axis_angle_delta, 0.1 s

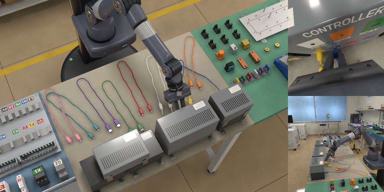R 725 109 52, 55 -1 -83, -2 -100 0, 17. Base. Camera 1267 -398 1503, -42 24 -88, 46 89 2

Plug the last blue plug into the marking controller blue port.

position: 0.9 -0.1 0.0; rotation: 0.25 -0.96 -0.10 0.2; gripper: 0.0
